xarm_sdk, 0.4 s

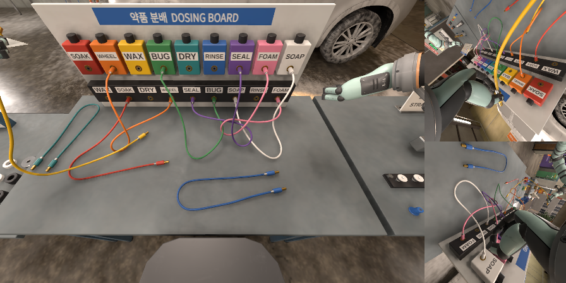R 497 -305 1076, 80 -1 -59, -19 95 -26, 0, tips 15 32 90, 16 48 92, 5 37 62. L 481 421 1196, 96 9 -25, -1 95 31, 6, tips 14 -35 103, 15 -54 92, 3 -53 106. Base. Head 0 45. Camera 155 0 1328, 58 0 -81, 0 -100 0
right.set_servo_cartesian([497.1, -304.9, 1076.1, -156.0, 49.4, -150.2])
right.set_gripper_position(0)
right.move_thumb(14.7, 31.6, 90.1)
right.move_index(15.7, 47.7, 91.6)
right.move_middle(5.4, 36.6, 62.4)
left.set_servo_cartesian([481.1, 421.5, 1195.9, 129.1, 66.5, 132.2])
left.set_gripper_position(60)
left.move_thumb(14.3, -35.2, 103.3)
left.move_index(15.3, -54.2, 92.5)
left.move_middle(3.2, -52.8, 106.0)
base.move(0.0, 0.0, 0.0)
head.move(0.0, 45.0)

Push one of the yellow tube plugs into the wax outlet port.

right.set_servo_cartesian([497.1, -304.8, 1076.1, -156.0, 49.4, -150.3])
right.move_thumb(14.7, 30.8, 90.3)
right.move_index(15.7, 47.9, 91.7)
right.move_middle(5.3, 36.7, 62.9)
left.set_servo_cartesian([513.2, 422.0, 1080.8, 144.3, 59.7, 145.8])
left.set_gripper_position(0)
left.move_thumb(18.2, -64.0, 85.7)
left.move_index(15.4, -46.5, 91.1)
left.move_middle(4.0, -43.1, 101.7)
base.move(-0.1, 0.0, 0.0)
